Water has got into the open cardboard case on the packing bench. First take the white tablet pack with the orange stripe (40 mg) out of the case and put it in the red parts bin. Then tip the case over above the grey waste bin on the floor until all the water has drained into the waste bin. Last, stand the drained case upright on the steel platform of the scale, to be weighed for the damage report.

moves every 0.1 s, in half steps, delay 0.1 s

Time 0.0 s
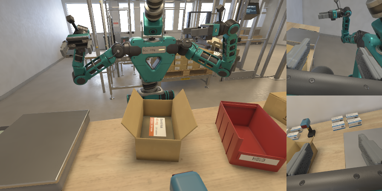C528 R431525397518529406402503482094e396576465 L554512435401507492492499600094e633571469

hold
L496504491503496497500
L488512474507492492500
L480522455512486487500
L472532438517480482500
L471538431518478480500
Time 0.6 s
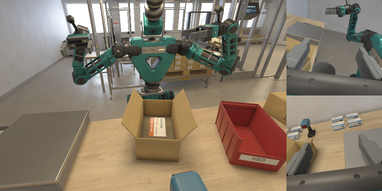C528 R432525397518529406402503482094e396576465 L550516426403517483482492598094e634565467

L470540429518476478500
L470542429520474477500
L473544430520474479500
L473544432518474480500
L472544435518472480500
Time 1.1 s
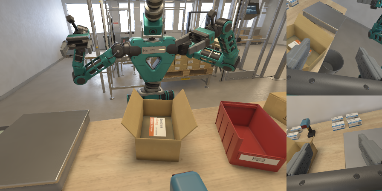C528 R432525397518529406402503482094e396576465 L542528407414540468458481588094e632556457

L470544437518472480500
L471544441518472480500
L469542443516472480500
L470542445516472480500
L468544448514470481500
